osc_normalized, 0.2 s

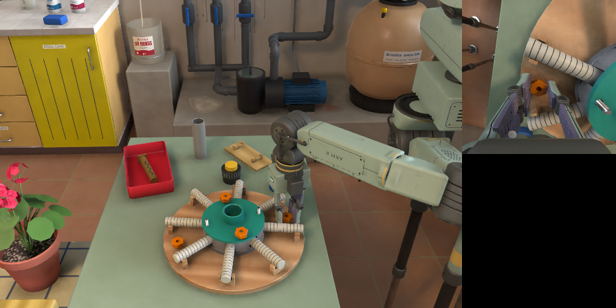R 542 112 38, 0 0 -100, 94 34 -1, 26. Base. Camera 626 929 775, 5 -83 -56, -100 -4 -2

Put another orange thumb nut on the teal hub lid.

[0.000, 0.000, 0.031, 0.000, 0.000, 0.000, 0.64, 0.000, 0.000, 0.000]
